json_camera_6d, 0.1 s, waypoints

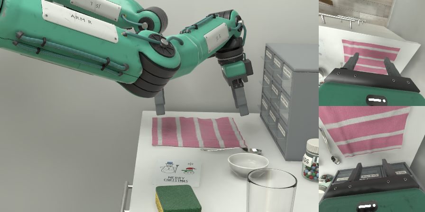R 206 2 1332, 25 93 26, -1 -26 97, 62. L 3 -2 1336, 11 95 27, 1 -28 96, 79. Camera 440, 2 -96 -28
{"right": {"position": [0.206, 0.002, 1.332], "rotation": [-0.969, 0.242, 0.052, -0.014, -0.261, 0.965], "gripper": 0.062}, "left": {"position": [0.003, -0.002, 1.336], "rotation": [-0.994, 0.104, 0.042, 0.012, -0.278, 0.961], "gripper": 0.079}}

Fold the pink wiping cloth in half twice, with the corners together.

{"right": {"position": [0.202, 0.010, 1.337], "rotation": [-0.969, 0.242, 0.052, -0.014, -0.261, 0.965], "gripper": 0.036}, "left": {"position": [0.002, 0.007, 1.337], "rotation": [-0.993, 0.113, 0.047, 0.014, -0.281, 0.960], "gripper": 0.039}}
